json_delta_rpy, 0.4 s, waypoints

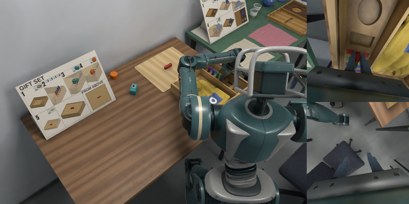R 311 -311 177, 1 -1 -100, 96 27 0, 55. L 522 -3 52, 19 16 -97, -65 76 0, 15. Base. Camera -618 383 1172, 64 1 -76, 2 -100 1

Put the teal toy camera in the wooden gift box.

{"right": {"position": {"x": 0.1, "y": -0.1, "z": 0.0}, "rotation": {"roll": 0.3, "pitch": 0.2, "yaw": -0.3}}, "left": {"position": {"x": 0.0, "y": 0.0, "z": -0.1}, "grip": 0.24}, "base": {"forward": -0.1, "left": 0.1, "turn_left": 0.0}}
